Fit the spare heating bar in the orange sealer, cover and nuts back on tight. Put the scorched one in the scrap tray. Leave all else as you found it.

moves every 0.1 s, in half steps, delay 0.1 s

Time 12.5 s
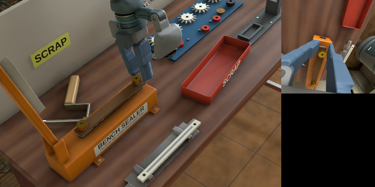C544 R492662429515598487574481435026e541550378

R477498470
R483504487
R494504501
hold
R502496500
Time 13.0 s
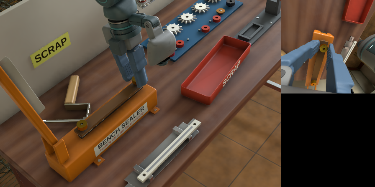C544 R488662425515598488574481435026e539551377

hold
R502496500500500500491
hold
hold
hold
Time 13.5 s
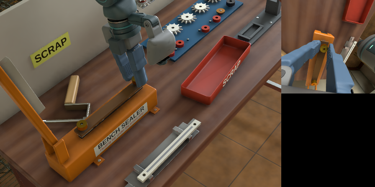C544 R488662425515598487574480435022e539551377

hold
R502496498500500500494
R502492498
hold
R504492500
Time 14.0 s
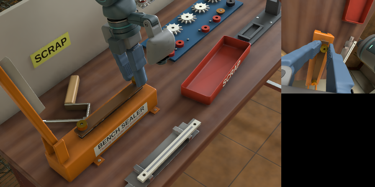C544 R488661425515598487574480435022e539551377

hold
hold
hold
R502488498
R502476504
R502462526
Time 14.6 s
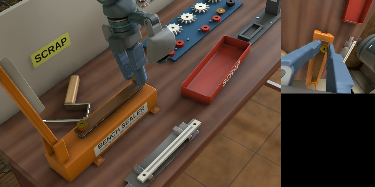C544 R488660425515598487574480435022e539550377

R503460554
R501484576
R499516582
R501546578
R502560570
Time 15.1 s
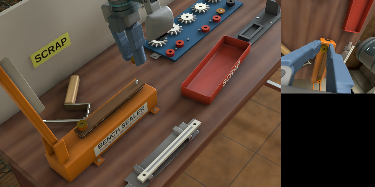C544 R488657441515598487574480435022e538560387

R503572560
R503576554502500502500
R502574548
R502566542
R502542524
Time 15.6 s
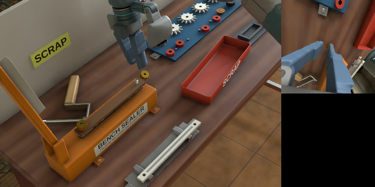C544 R488674455515598487574480435016e535574396

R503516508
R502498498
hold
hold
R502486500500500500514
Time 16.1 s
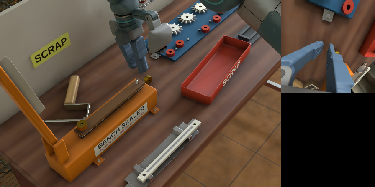C544 R487680458515598487574481435016e534579398

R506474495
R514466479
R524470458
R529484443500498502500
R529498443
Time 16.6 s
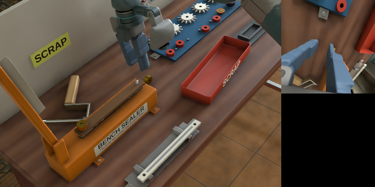C544 R490674453515598488574481435030e537569394

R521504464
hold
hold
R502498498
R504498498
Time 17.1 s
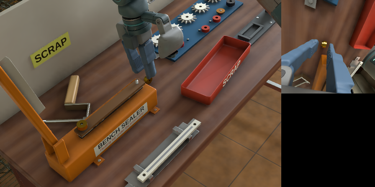C544 R493675447514598488574481436030e538565392

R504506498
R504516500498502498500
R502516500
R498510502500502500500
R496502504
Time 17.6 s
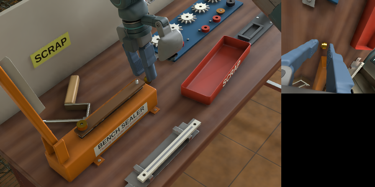C544 R493678447515598486574480435030e537567393

R496496504
R494494505
R494494505
R496496504
R496496504
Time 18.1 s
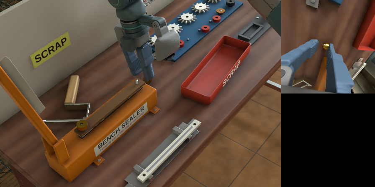C544 R492678448515598487573480435030e536569393

hold
hold
hold
hold
hold
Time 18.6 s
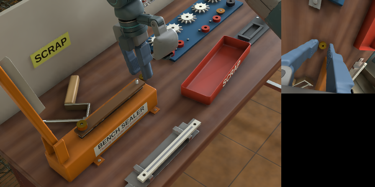C544 R491678449515598487573480435030e536570394

R500498502
R498498504
R497498506
R496498504
R496498504
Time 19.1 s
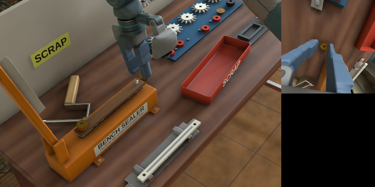C544 R490678450515598487573480435030e535571394

hold
R506494495
R513492489
R511492491
hold
